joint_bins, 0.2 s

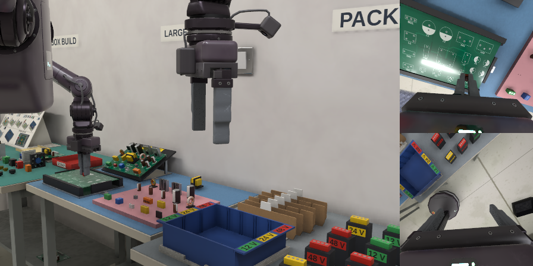R joints -4 126 0 113 -69 31 120, 389 -424 322, 0 0 -100, 0 -100 0, 110. L joints 85 116 -124 124 -55 -18 -41, 190 440 57, 0 0 -100, 73 -68 0, 7. Torso joints 808. Base. Camera 230 -999 409, 24 96 -16, 97 -24 0

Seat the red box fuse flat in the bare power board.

127 128 128 128 128 127 128 255 133 147 125 122 128 131 167 0 129 128 128 128
